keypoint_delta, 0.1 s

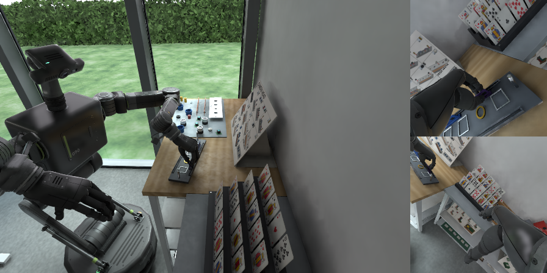R -298 422 323, 1 100 0, 99 -1 16, 96, tips 15 -12 123, 21 106 124, 4 106 125, -13 107 122, -28 104 102. L -81 617 729, 11 99 0, -94 11 32, 0, tips 16 -40 124, 24 -53 125, 7 -52 125, -10 -42 56, -22 -42 51. Base. Camera 654, -1 55 83, 100 3 0

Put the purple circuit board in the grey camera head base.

R500500500 L501502504495501496503499493t501485494i498507497m499507496r500500500l500500500 B500500500
